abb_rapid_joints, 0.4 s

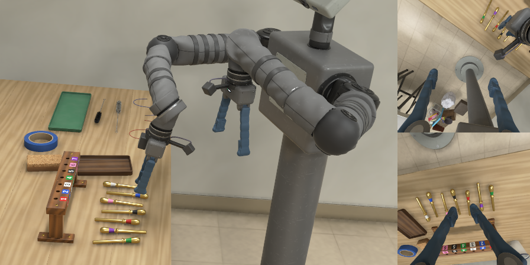R joints 89 8 -97 87 -135 104 -112, 550 39 125, 21 -8 -97, 35 94 -1, 32. L joints 106 50 -78 127 -113 129 -143, 369 192 327, 0 0 -100, 6 -100 0, 124. Camera 1088 1539 1067, -38 -82 -43, -92 37 10
T_ROB_R: MoveAbsJ [89.3,7.5,-96.7,86.8,-135.5,103.8,-111.6], vmax, fine, tool0;
T_ROB_R: g_MoveTo 31.8;
T_ROB_L: MoveAbsJ [105.8,50.5,-78.2,127.0,-113.1,128.5,-142.7], vmax, fine, tool0;
T_ROB_L: g_MoveTo 124.0;

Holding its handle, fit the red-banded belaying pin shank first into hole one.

T_ROB_R: MoveAbsJ [84.0,4.3,-99.3,80.8,-139.7,98.9,-107.3], vmax, fine, tool0;
T_ROB_L: MoveAbsJ [105.8,50.5,-78.1,127.0,-113.0,128.5,-142.7], vmax, fine, tool0;
